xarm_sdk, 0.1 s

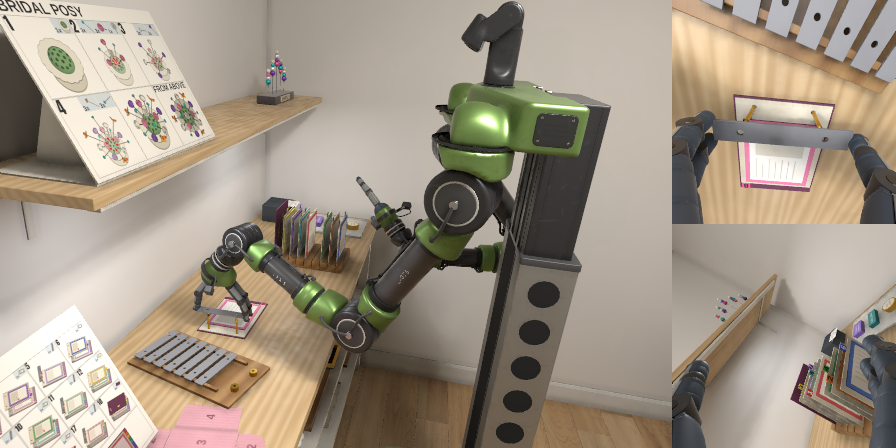R 318 -352 292, 59 -79 17, -35 -43 -83, 126, tips 0 -81 142, 12 80 144, -12 79 143. L 632 51 70, 0 -12 -99, 100 1 0, 126, tips 0 71 146, 12 -72 146, -12 -72 147. Base. Camera 155 1094 760, 17 -92 -36, -98 -20 6
right.set_servo_cartesian([318.1, -352.0, 292.3, -78.6, -31.9, -149.7])
right.set_gripper_position(850)
right.move_thumb(0.0, -80.9, 142.4)
right.move_index(11.5, 79.7, 143.7)
right.move_middle(-11.5, 79.4, 143.4)
left.set_servo_cartesian([632.0, 50.6, 69.9, -179.8, 6.8, 90.4])
left.set_gripper_position(848)
left.move_thumb(0.0, 71.2, 145.9)
left.move_index(11.5, -71.9, 146.3)
left.move_middle(-11.5, -71.6, 146.8)
base.move(0.0, 0.0, 0.0)

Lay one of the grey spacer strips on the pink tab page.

right.set_servo_cartesian([318.2, -352.2, 292.5, -78.6, -31.9, -149.7])
right.move_thumb(0.0, -81.2, 141.8)
right.move_index(11.5, 80.2, 143.1)
right.move_middle(-11.5, 79.6, 143.4)
left.set_servo_cartesian([631.4, 50.3, 61.8, -180.1, 7.1, 90.3])
left.set_gripper_position(750)
left.move_thumb(0.0, 63.4, 148.2)
left.move_index(11.5, -65.5, 148.2)
left.move_middle(-11.5, -65.0, 148.8)
base.move(0.0, -0.1, 0.0)
